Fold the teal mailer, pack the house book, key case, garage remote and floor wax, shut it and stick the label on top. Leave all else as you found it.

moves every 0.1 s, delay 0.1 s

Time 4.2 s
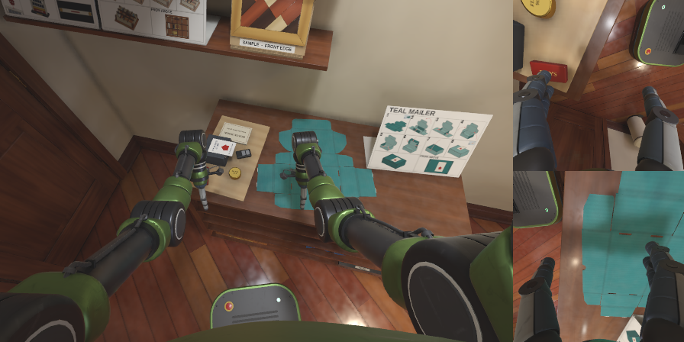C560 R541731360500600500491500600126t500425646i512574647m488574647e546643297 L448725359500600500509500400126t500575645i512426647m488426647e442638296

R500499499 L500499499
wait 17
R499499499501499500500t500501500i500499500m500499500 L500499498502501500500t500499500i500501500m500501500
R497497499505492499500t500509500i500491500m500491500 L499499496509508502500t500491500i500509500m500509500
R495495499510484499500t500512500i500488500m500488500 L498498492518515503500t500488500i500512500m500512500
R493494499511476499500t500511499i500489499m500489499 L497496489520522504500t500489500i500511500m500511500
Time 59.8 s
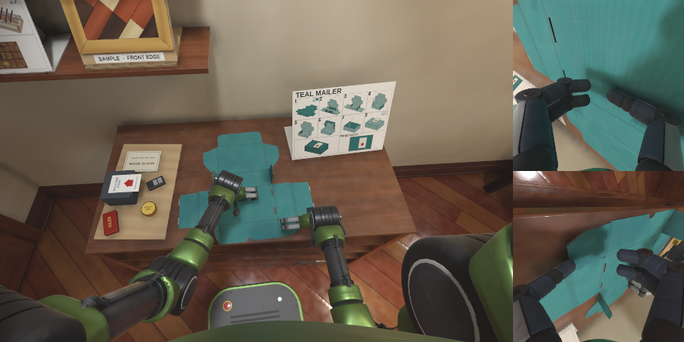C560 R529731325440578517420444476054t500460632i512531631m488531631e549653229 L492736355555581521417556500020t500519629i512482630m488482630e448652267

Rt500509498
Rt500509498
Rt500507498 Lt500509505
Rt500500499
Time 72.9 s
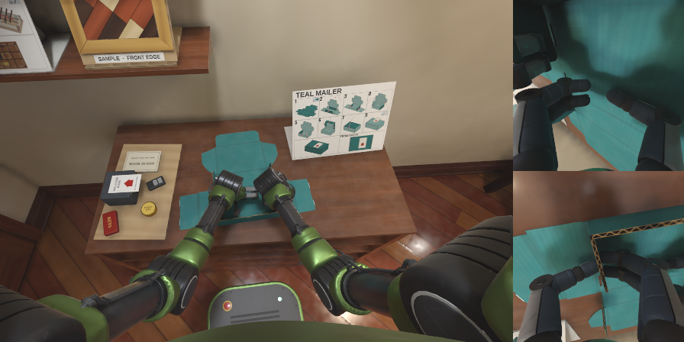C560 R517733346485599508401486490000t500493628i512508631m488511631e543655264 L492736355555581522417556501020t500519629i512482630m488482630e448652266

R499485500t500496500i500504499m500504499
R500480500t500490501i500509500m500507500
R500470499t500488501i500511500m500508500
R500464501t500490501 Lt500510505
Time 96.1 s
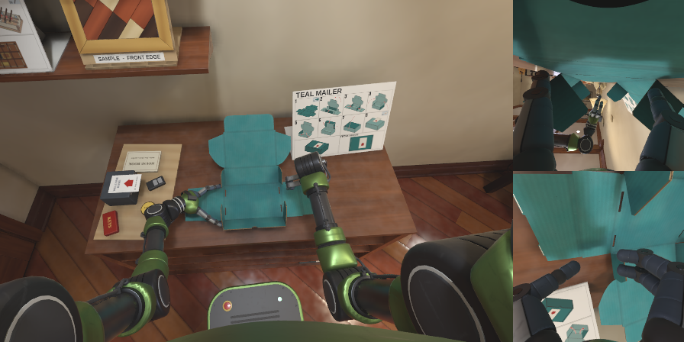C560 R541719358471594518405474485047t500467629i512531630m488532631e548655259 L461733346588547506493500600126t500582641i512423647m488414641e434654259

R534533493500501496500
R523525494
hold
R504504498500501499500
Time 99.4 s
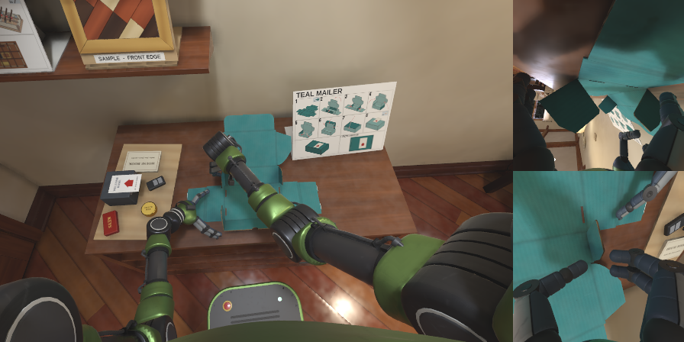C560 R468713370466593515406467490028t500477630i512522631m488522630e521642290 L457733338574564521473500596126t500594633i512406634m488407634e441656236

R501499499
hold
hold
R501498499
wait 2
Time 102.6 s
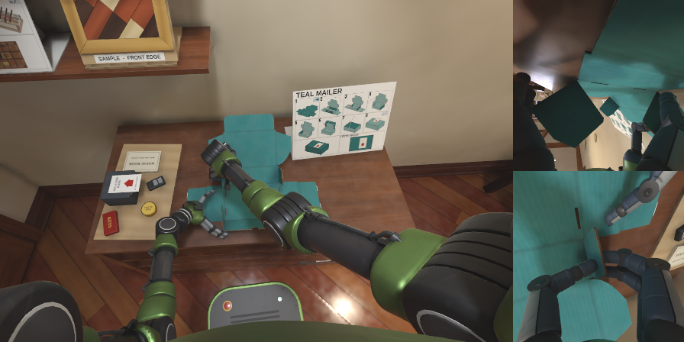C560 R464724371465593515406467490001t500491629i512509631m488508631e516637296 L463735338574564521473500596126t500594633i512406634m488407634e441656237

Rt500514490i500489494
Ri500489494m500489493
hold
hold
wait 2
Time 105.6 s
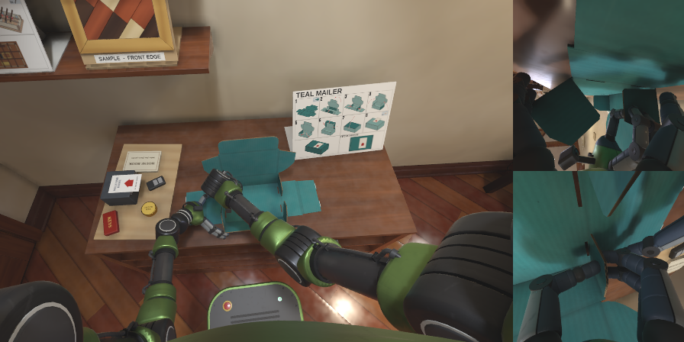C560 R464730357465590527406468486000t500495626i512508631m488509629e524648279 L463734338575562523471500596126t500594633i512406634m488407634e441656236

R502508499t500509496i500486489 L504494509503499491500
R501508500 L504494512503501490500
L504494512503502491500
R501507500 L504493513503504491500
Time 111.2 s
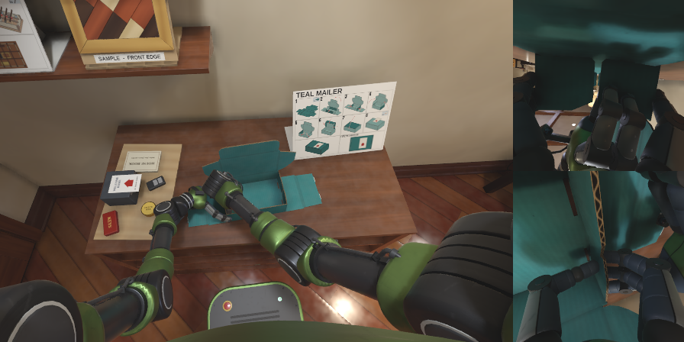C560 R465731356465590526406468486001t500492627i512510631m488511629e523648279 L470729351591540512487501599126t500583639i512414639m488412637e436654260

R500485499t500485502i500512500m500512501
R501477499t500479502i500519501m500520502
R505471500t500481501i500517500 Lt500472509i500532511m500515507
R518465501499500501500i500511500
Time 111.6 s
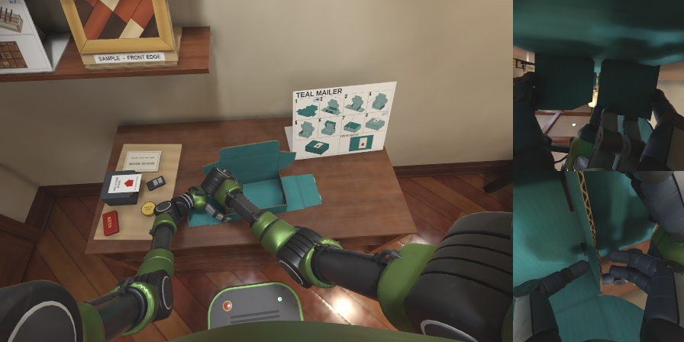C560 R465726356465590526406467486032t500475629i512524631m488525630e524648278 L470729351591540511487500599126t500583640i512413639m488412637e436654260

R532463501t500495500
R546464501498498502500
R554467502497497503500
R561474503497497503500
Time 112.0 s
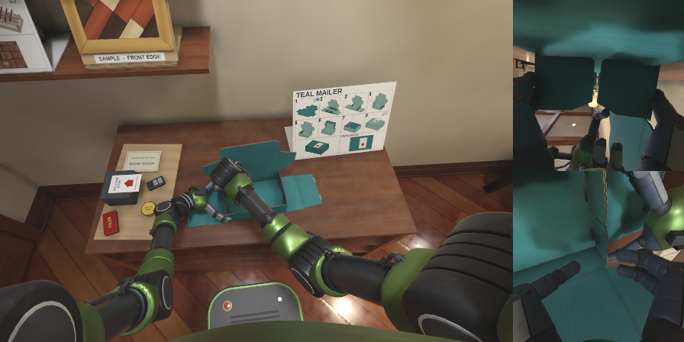C560 R475715357463590525407466486047t500467629i512531631m488531631e531651274 L470729351591540511487500599126t500583640i512414639m488412637e436654260

R565482505497498502500 Li500533511
R567492506497498499500
R567499508498499497500
R567506509499499494500
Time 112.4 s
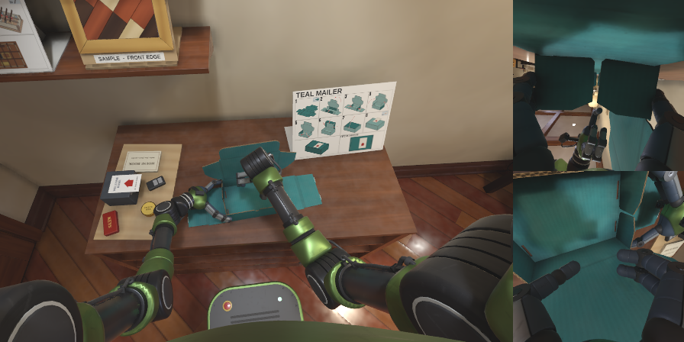C560 R496709358461590520408463484047t500467629i512531631m488531631e540654268 L470729351591540511487500599126t500583640i512414639m488412637e436654260

R568510509500500493500 Lt500473509i500534511m500514506
R568511510500500492500
R569512510500500493500
R568511510500499493500
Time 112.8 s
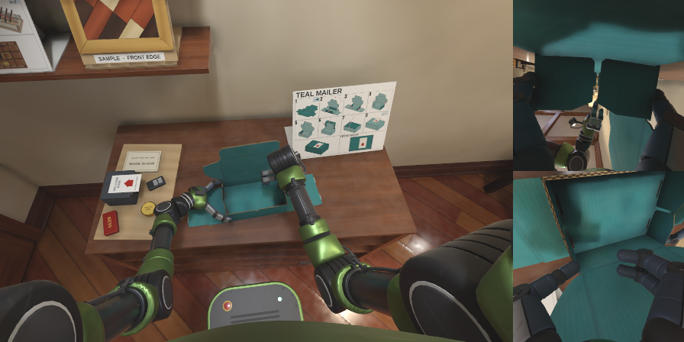C560 R518712361467593519406470484047t500467629i512531631m488531631e545655265 L470729351591540511487500599126t500583639i512414639m488412637e436654260

R569511510500498494500
R568511509500498495500 Li500535511
R566512509500498496500
R558516508500498497500
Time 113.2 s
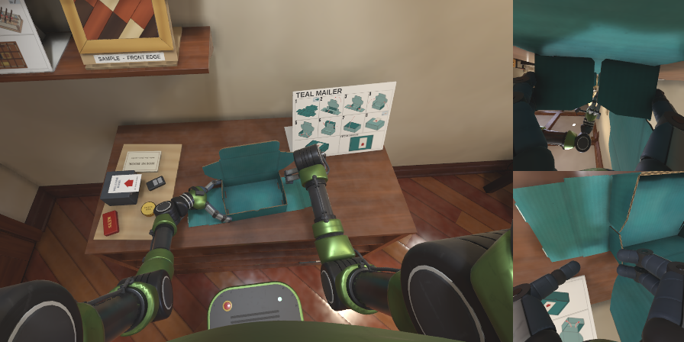C560 R541716364472594517405475482047t500467629i512531631m488531631e548655265 L470729351591541512487500599126t500583639i512414639m488412637e436654260

R549522507500498497500
R535531504 Li500536511m500513506
R522536502
R511528500
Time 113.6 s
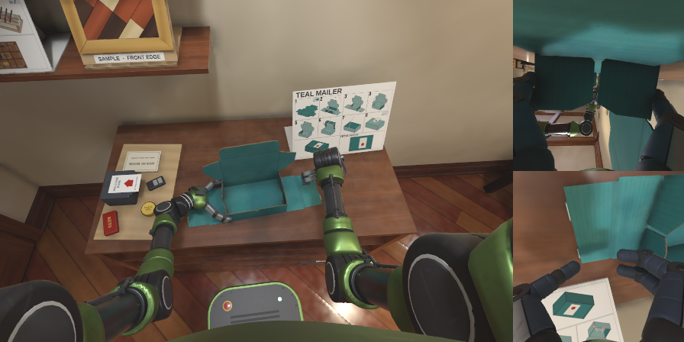C560 R556724365474595516405477480047t500467629i512531631m488531631e550654267 L470729351591541511487500599126t500583639i512414639m488412637e435654260

R504515500
hold
Lt500474509i500537511
hold
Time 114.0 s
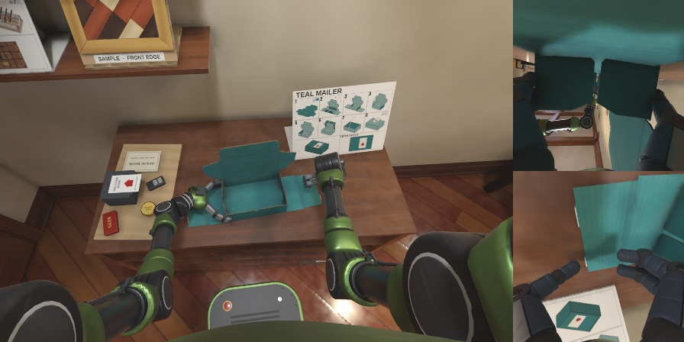C560 R558730366474595517405478480047t500467629i512531631m488531631e550654269 L470729351591541511487500599126t500583639i512414639m488412637e435654260

hold
R500511498500500497500
R500522496501501495500
R500527496501501494500 Li500538512m500512506
R498524497501501495500
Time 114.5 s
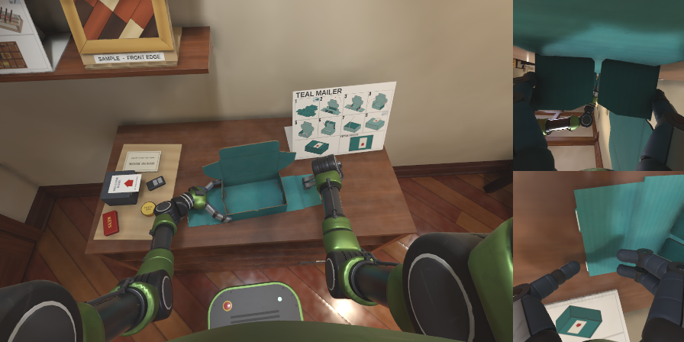C560 R558734365478596517404481480047t500467629i512531631m488531631e550654269 L470729351591541511487501599126t500583639i512414639m488412637e435654260

R496515498501501497500
R494507497
R493502497
R492502497t500500501
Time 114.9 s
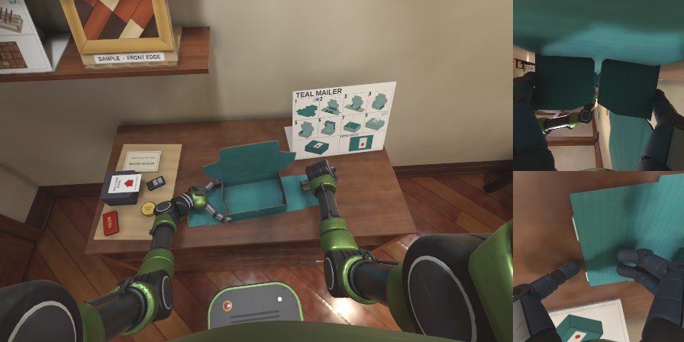C560 R557738365482597518403485481047t500467629i512531631m488531631e550654270 L470729351591541511487501599126t500583639i512414639m488412637e435654260

R493502497
R495502497 Lt500474509i500539512m500511506
R497501497499499505500
R498499497498498509500
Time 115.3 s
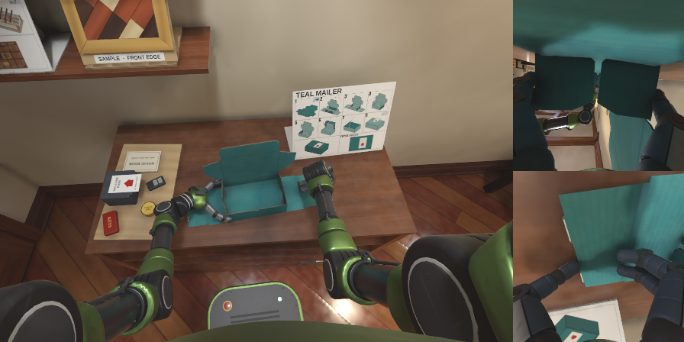C560 R555738365482597518403485481047t500467629i512531631m488531631e549654269 L470729351591541511487501599126t500583639i512414639m488412637e435654260

R499496497497498513500t500500501
R500493497497497516500
R500491498497497518500t500500502
R501488498497496518500 Li500540511m500511505
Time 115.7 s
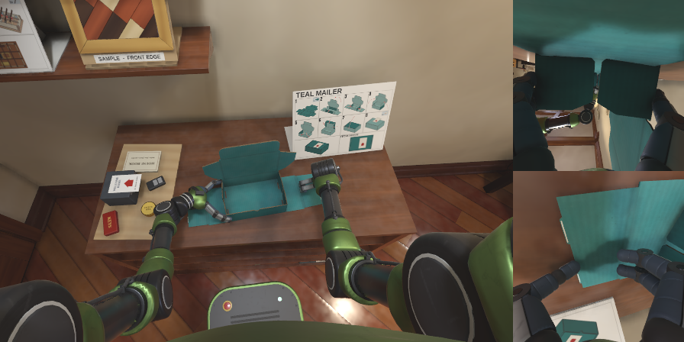C560 R554737364468594515406472479047t500467630i512531631m488531631e550654269 L470729351591541511488501599126t500583639i512414639m488412637e435654260

R501485499498496518500
R500483499499496518500t500502499
R499481499500496517500
R498480498500496516500t500504498
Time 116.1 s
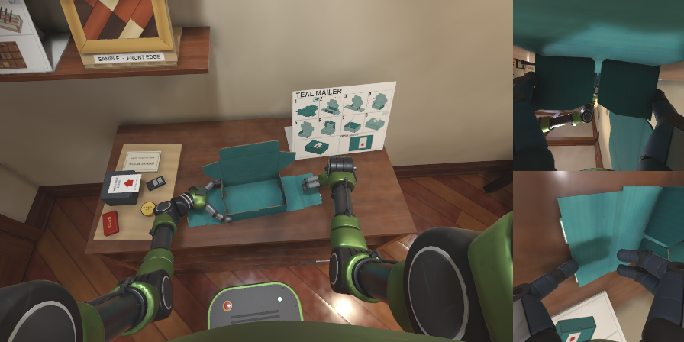C560 R554732363449585512415453476050t500465631i512531631m488531631e552654270 L469729351591541511487501599126t500583639i512414639m488412637e435654260

R493477497500497513500
R487475496499497510500t500505498 Lt500475509i500541512m500510505
R478475495t500506499
R470477493499499502500t500506499
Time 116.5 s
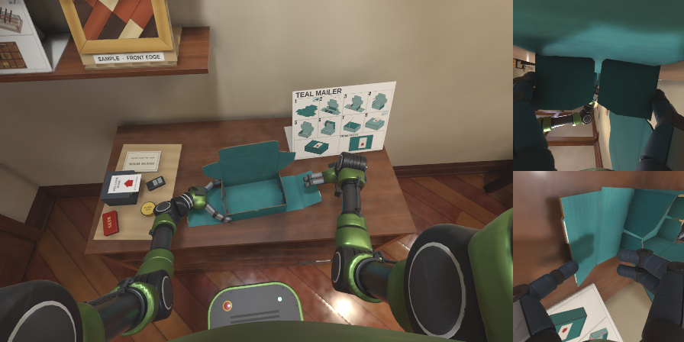C560 R552724363438578510423442473049t500465629i512531631m488531631e554654270 L469729351591541511487501599126t500583639i512414639m488412637e435654260

R462483492500500499500t500506499
R456490490500501497500t500504500
R454499489
R457505489499500501500t500498503
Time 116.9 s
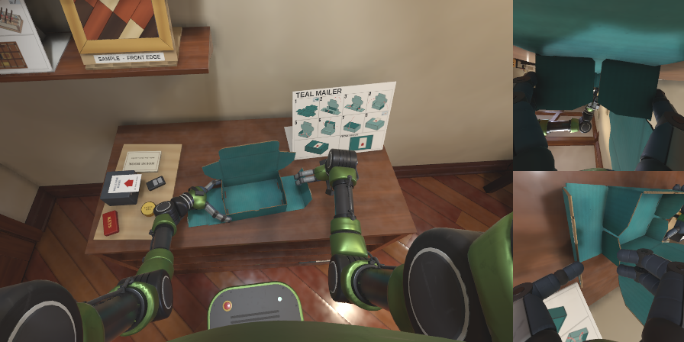C560 R541718362440579511422444473041t500473627i512531631m488531631e551655267 L469729351591541511487501599126t500583639i512414639m488412637e435654260

R465509491499499504500t500496503
R477509493499499505500t500494503 Li500542511m500509504
R498498498500500501500t500493503
R520487502501502496500t500492503
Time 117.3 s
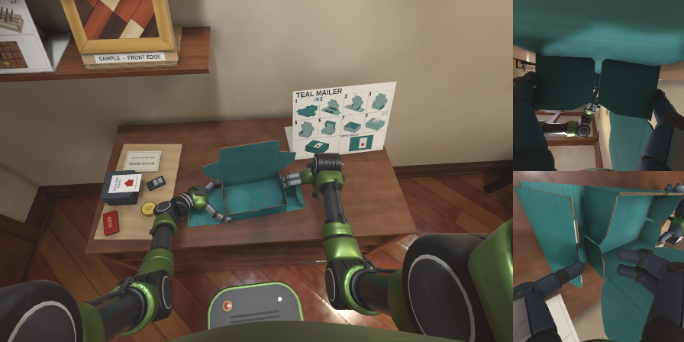C560 R531720360437577510424441473041t500473628i512531631m488531631e550655264 L470729351591541511487501599126t500583639i512414639m488412637e436654260

R538482506501503492500t500491503
R549486508501503491500t500492502
R555495510501502491500t500497500
R559503511501502492500t500502499
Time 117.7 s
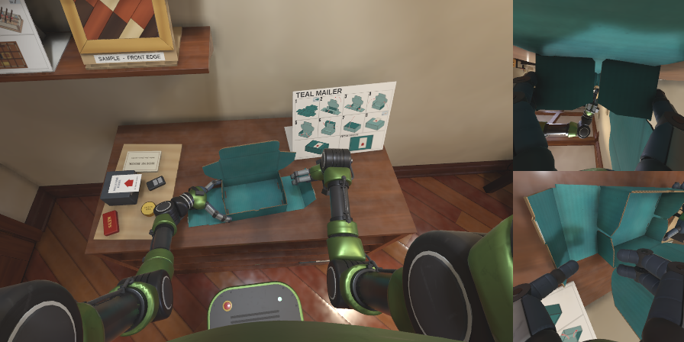C560 R542715362444582512419448474050t500464631i512531631m488531631e551655264 L470729351591541511487501599126t500583639i512414639m488412637e436654260

R560512511501502493500
R557516510501502494500t500503499 Li500543511m500508504
R540514506501501495500
R522507503
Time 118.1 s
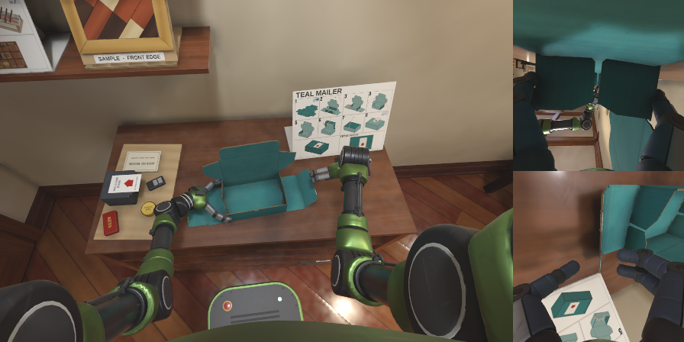C560 R562719365450585514415454475047t500467630i512531631m488531631e553654269 L469729351591541511487501599126t500583639i512414639m488412637e435654260

hold
hold
hold
hold
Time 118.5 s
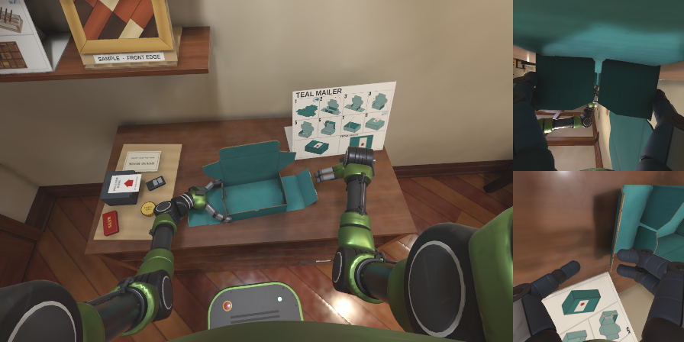C560 R565720365452586514414456475047t500467630i512531631m488531631e554654270 L470729351591541511487501599126t500584639i512414639m488412637e435654260

hold
Lt500475509i500544512
R499500500
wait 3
R494498499499498508500t500496505i500504505m500504505 Lt500482507i500532510m500505503
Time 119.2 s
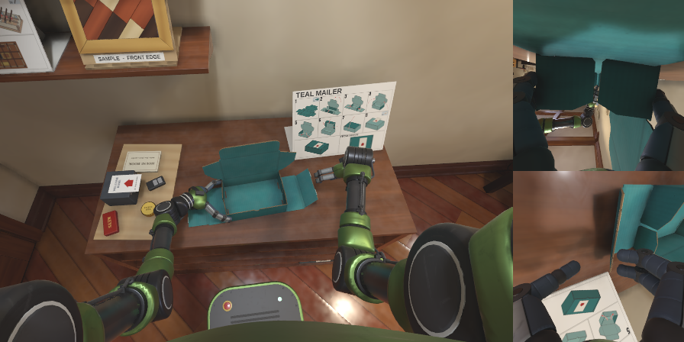C560 R565720365452587514414456475047t500467630i512531631m488531631e554654270 L470729351591541511488501599126t500584639i512415639m488412637e435654260

R488497499498496515500t500488515i500513516m500513516 Lt500494503i500511505m500502501
R483497499497495521500t500490514 Lt500501500i500499500m500499500
R480499499497495521500
R475503497497496517500t500497503i500502502m500502502
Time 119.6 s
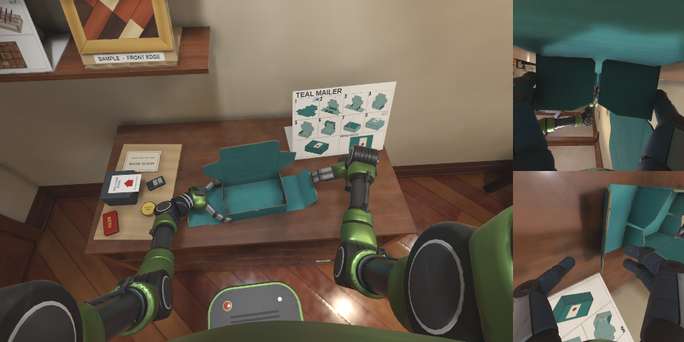C560 R561720365438578510423442473071t500457643i512544645m488544645e556653272 L470729350591541511488501599126t500586638i512412638m488411636e435654260

R472509496498497512500 Li500502501
R469515494498498507500t500498501 Lt500497501i500503501m500503501
R469519494 Lt500496501
R470520494 Lt500495502i500504502m500504502
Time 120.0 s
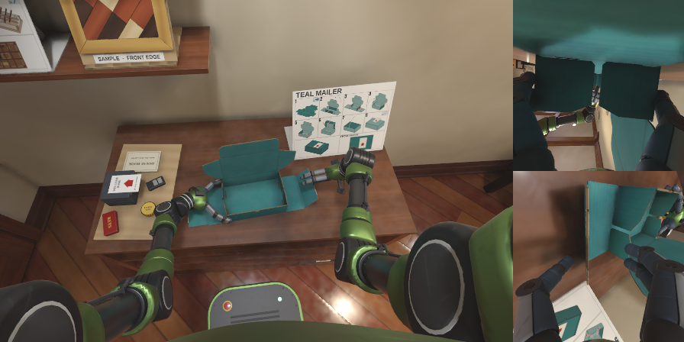C560 R551723364428569506432432472074t500454645i512545646m488545646e556652275 L470730350591541511487500599126t500587637i512412638m488410636e435654259

R474519494 L500500498
R479513495 Lt500503498i500503501m500501500
R483507496 Lt500501500i500504502m500502501
R486502497 Lt500497502i500506503m500504502
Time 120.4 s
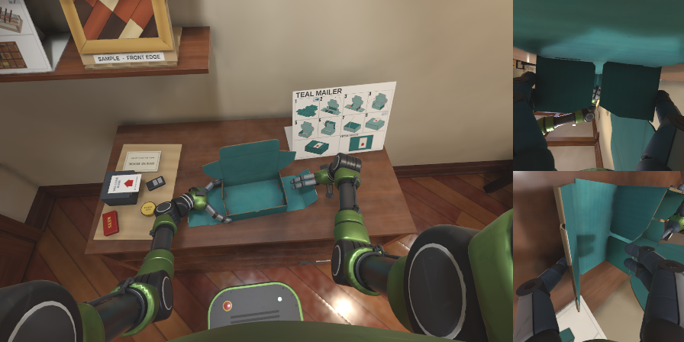C560 R543728363428569506433431472074t500455646i512545646m488545646e554653274 L470730350591541511487500599126t500589636i512412638m488410635e435654259

R488501496 Lt500489506i500508504m500507504
Lt500488506
R494500497t500499500 Lt500491505
R495497498500500501500 Lt500494503m500504502
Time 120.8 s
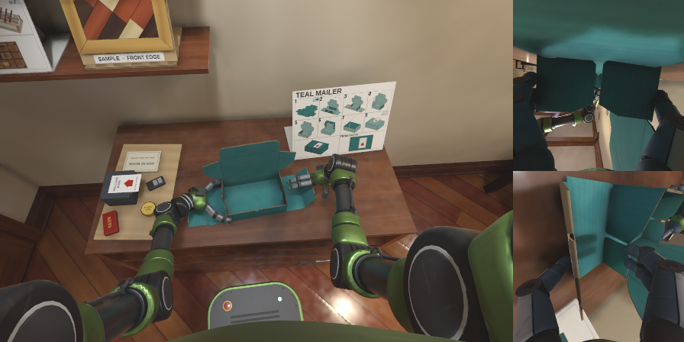C560 R540728363428569506432432472075t500453645i512545646m488545646e553653273 L469730350591541512487500599126t500586638i512414639m488412637e435654259

R495493498 Lt500495503m500503502
R494487498 Lt500496502
R492482497t500504500 Lt500497502i500506503m500502501
R489477497 Li500505503m500502501
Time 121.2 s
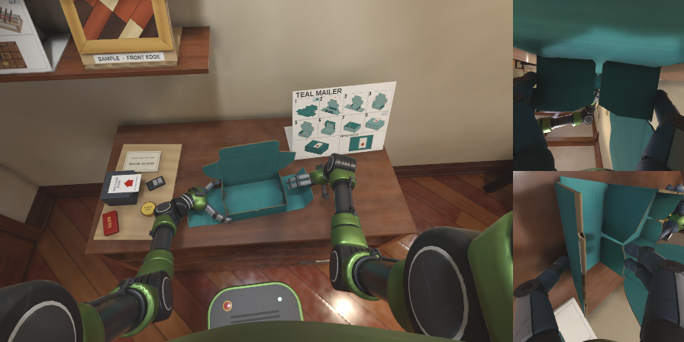C560 R539726362428569507432432472078t500450645i512545646m488545646e553653271 L469730350591541512487500599126t500586638i512414639m488412637e435654259

R486474496t500506500 Lt500497502m500501501
R482473496t500508501
R479474495t500508501 Lt500497502i500504503m500501501
R475477494t500508501 Lt500498501i500503502m500501501
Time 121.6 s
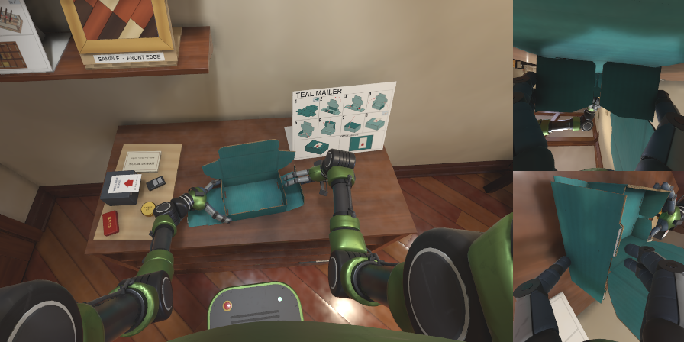C560 R535718362428569507432432472077t500451645i512545646m488545646e552654269 L469730350591541512487500599126t500588637i512413639m488411636e435654259

R472480494t500507501 Lt500499500i500503501m500500501
R470484493 Lt500499500i500502501m500500501
R470488493 Lt500500501i500501500m500501500
R471491493 Lt500496503i500503502m500504502
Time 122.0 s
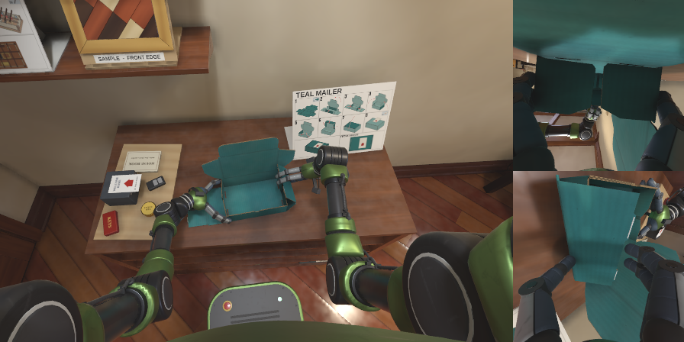C560 R526711361428569507432432472070t500458646i512545646m488545646e550655266 L469730350591541511487500599126t500590635i512412638m488408635e435654259

R475494494t500500499 Lt500491505i500507503m500507503
R483497496t500499500 Lt500486507i500509505m500509505
Rt500498500 Lt500492504i500506503m500506503
Lt500495503m500503502
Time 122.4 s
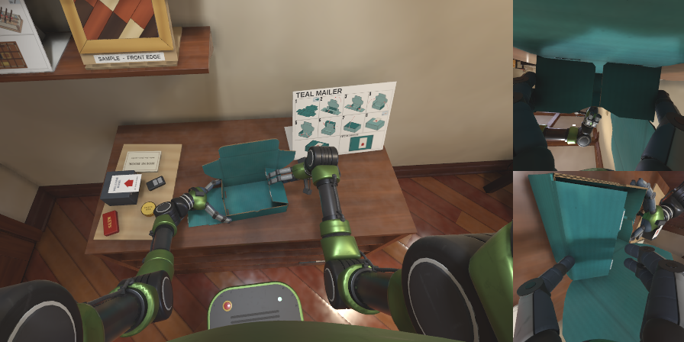C560 R519709359428569507432432472073t500455646i512545646m488545646e549655264 L469730350591541512487500599126t500587637i512413638m488411636e436654259

Lt500497502
Rt500501500 Li500504502m500501501
Lt500497502i500503502
R499503501t500501500i500490489m500490489 Lt500498501i500502501m500501500
R501506504499499503500t500500501i500487484m500487484 Lt500499501i500501501m500501500
R503509507499499504500t500500501i500488486m500488486 Lm500499500
